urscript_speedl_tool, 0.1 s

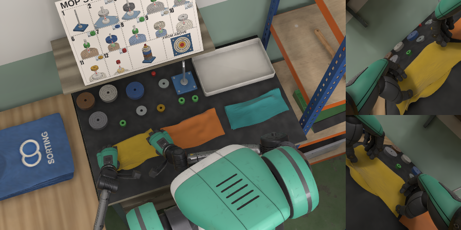R -134 1678 616, -15 97 20, -57 -25 78, 30, tips 13 22 125, 21 68 125, 4 67 125, -12 68 121, -28 70 109. L -291 1678 569, -4 97 24, 15 24 -96, 32, tips 18 -20 125, 21 -67 125, 4 -67 125, -13 -68 122, -28 -70 109. Base. Camera 1709, -4 91 41, 100 4 0

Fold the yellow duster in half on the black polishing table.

speedl(in_tool([-0.003, 0.038, -0.053, 0.05, 0.00, 0.00]), a=5) # right
rq_move(181) # right
set_thumb([0.007, 0.023, -0.005]) # right
set_index([0.000, 0.000, 0.000]) # right
set_middle([0.000, 0.000, 0.000]) # right
set_ring([0.000, 0.000, 0.000]) # right
set_little([0.000, 0.000, 0.000]) # right
speedl(in_tool([-0.020, -0.031, -0.052, -0.05, 0.02, 0.04]), a=5) # left
rq_move(177) # left
set_thumb([-0.015, -0.029, -0.007]) # left
set_index([0.000, 0.000, 0.000]) # left
set_middle([0.000, 0.000, 0.000]) # left
set_ring([0.000, 0.000, 0.000]) # left
set_little([0.000, 0.000, 0.000]) # left
set_base([0.000, 0.000, 0.00])
